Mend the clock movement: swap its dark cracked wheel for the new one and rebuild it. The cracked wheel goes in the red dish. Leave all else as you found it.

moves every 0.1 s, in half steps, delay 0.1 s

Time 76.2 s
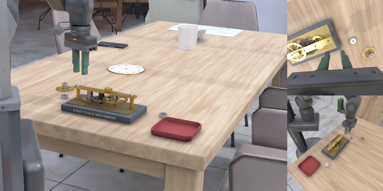C519 R453612635500600501430499572030e421487581

R574494446499604502500
R574504446500602500500
R570512447498600499500
R557522457498586499500
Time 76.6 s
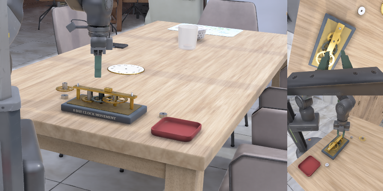C519 R469611623499600501500499600030e428485574

R541528472498568499500
R522520487500538500500
R507508498500512500500
R502502501
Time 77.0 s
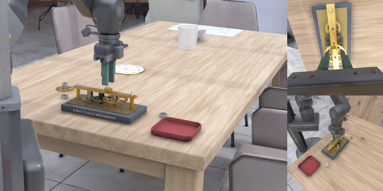C519 R476615617500600501541500591030e434486574

hold
R502506501
R502518501
R500530503
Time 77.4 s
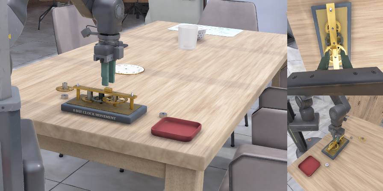C519 R476615617500600501540500591030e434487574

R500532503
R500524500
R500512500
hold
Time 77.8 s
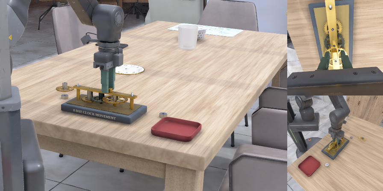C519 R476621616500600500540500592030e436489577

R502502504
R502502504500500500470
hold
hold
R502502501
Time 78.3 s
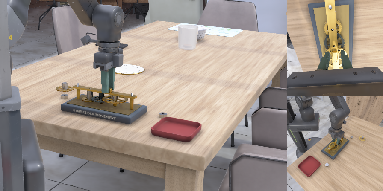C519 R476621617500600500540500592030e436489578

hold
hold
hold
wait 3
R502484501
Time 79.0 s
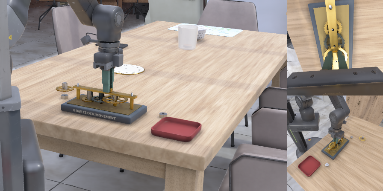C519 R476621617500600500540500592014e436489578

R503466508
R517464539
R532478573
R537508588
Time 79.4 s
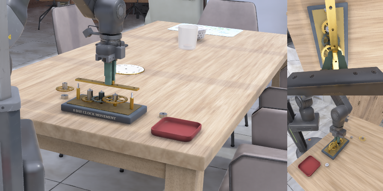C519 R478615622500600500540500592014e435488576

R537536585
R531564570
R522582551
R510582530
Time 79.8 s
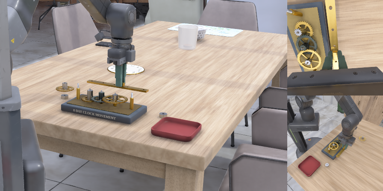C519 R485624638500600500540500592014e441499588

R505568515
R502546504
R502528501500500500516
R502512501
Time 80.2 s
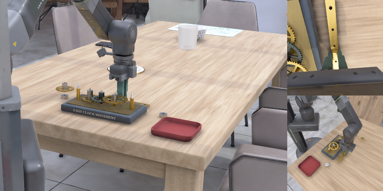C519 R486637640500600500540500592014e445508597

hold
hold
hold
hold
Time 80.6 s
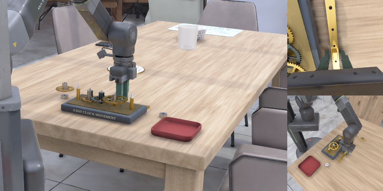C519 R486638641500600500540500592030e445509597

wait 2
R499490502
R500474500500500500503
R499446492
R497424479
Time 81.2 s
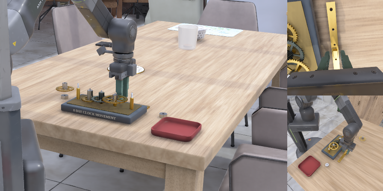C519 R486634640500600501540499592030e444507596

R494420455
R491434434499500502503
R488460417499500502503
R486484410498500499503
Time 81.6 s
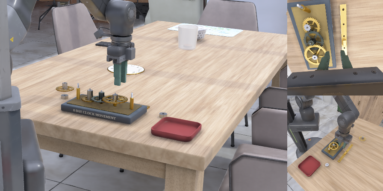C519 R484618629500600501540499592030e440495584

R490510427498500499503
R493524451
R497522476
hold
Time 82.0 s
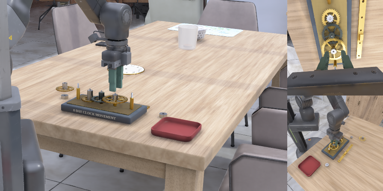C519 R482619614500600500540500592033e439489576

hold
hold
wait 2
R500518503
R500534503
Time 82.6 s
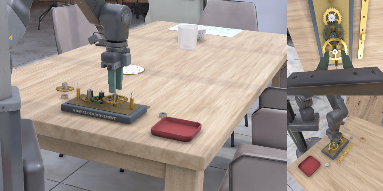C519 R482620614500600500540500592033e439489576

R502534501
R502522501
R502512501
hold
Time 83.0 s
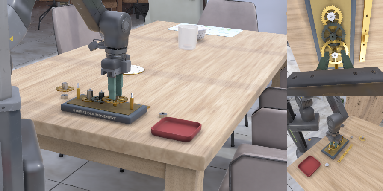C519 R482625614500600500540500592033e441492579

hold
R500502503500500500479
hold
hold
hold
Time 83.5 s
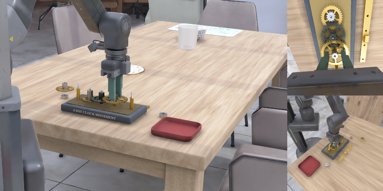C519 R482626614500600500540500592029e441492580

hold
hold
R502502501500500500494
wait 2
R502476501
R503454508
R516454536
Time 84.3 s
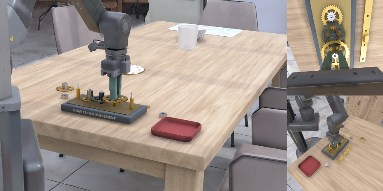C519 R482624614500600500540500592017e440491578

R530472569
R537498585
R540520591
R540536591
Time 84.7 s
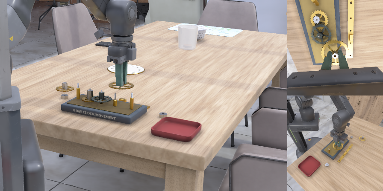C519 R487618626500600500540500591017e441493581

R540544588
R537552583
R533558577
R526558558
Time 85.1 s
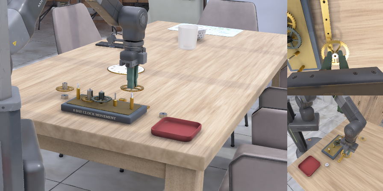C519 R495626644500600500540500592017e447507594

R516554536
R507540517
R502526507500500500514
R500512503
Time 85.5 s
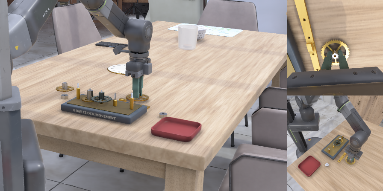C519 R499637653500600500540500592017e451519602

hold
hold
hold
hold
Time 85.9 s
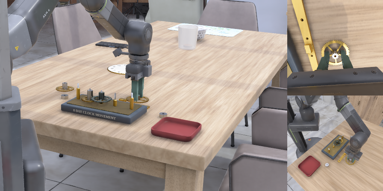C519 R499639653500600500540500592031e451520602

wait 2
R502490501
R498474499
R483456480
R465446458
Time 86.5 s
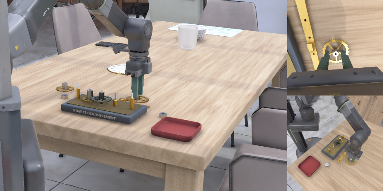C519 R499635652500600500540500592031e451518601

R449446442
R443456434
R440464429
R439468427
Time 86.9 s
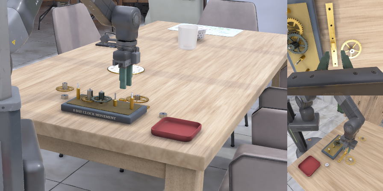C519 R487624639501600500540499592031e443503592

R439474427
R440482429
R451498441
R466510460
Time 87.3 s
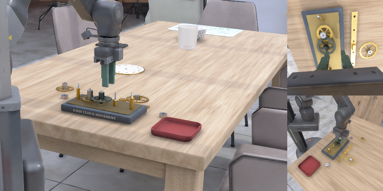C519 R474618623501600501540499592031e435490580

R482512481
hold
hold
hold
R503518503
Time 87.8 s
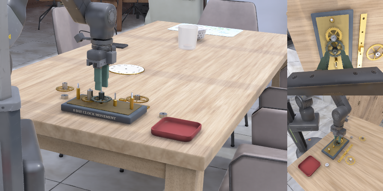C519 R470620619500600500540500592031e432488578

R503534503
R502534501
R502522501
R500512503
